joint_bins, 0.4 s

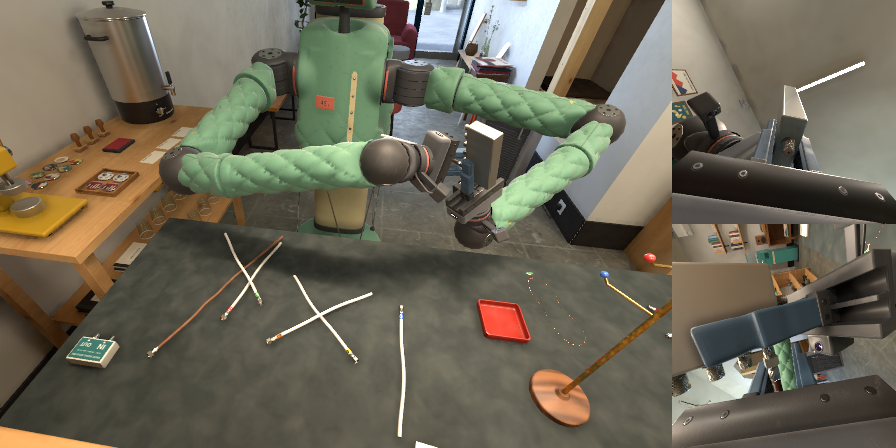R joints 80 12 -72 97 -42 44 33, 614 340 1082, -47 87 -16, 11 -13 -99, 22. L joints 92 69 -108 118 78 84 91, 683 324 1120, 18 -32 93, -59 72 36, 22. Torso joints 524. Camera 1231 133 1407, -75 -8 -65, -14 99 3

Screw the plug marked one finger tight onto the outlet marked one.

126 137 134 125 133 140 122 52 128 128 128 128 128 128 128 0 128
